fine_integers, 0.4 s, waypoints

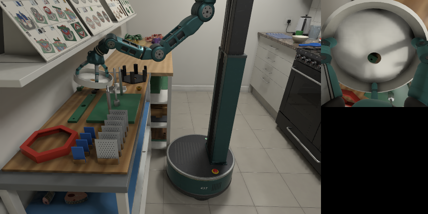R 695 173 106, 23 3 -97, -97 9 -23, 148, tips 0 -97 143, 83 48 144, -83 48 144. Base. Camera 280 1304 527, 2 -88 -47, -100 -3 0
69466,17300,10629,-19872,21690,-2047,14780,0,-9708,14330,8328,4808,14447,-8312,4799,14406,0,0,0

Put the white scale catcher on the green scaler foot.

65960,25679,11730,-21716,20809,-1257,14780,0,-11309,13233,10727,6208,12245,-10815,6200,12234,1,0,1
